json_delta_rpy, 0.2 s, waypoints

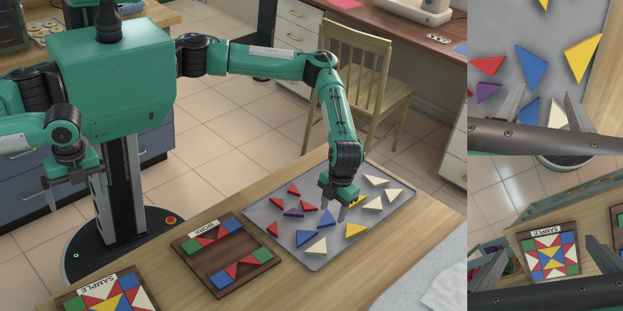R 443 -233 1041, 0 0 -100, 0 100 0, 110. L 630 415 855, 0 0 -100, 99 13 0, 55. Base. Camera 1351 -375 1853, -67 41 -62, 50 86 4

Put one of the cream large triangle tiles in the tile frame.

{"right": {"position": {"x": 0.1, "y": -0.2, "z": 0.4}, "rotation": {"roll": 0.0, "pitch": -0.1, "yaw": 0.0}}, "left": {"position": {"x": 0.2, "y": 57.3, "z": -0.8}, "rotation": {"roll": 0.2, "pitch": 0.2, "yaw": -0.9}}, "base": {"forward": -0.4, "left": -0.1, "turn_left": 0.0}}
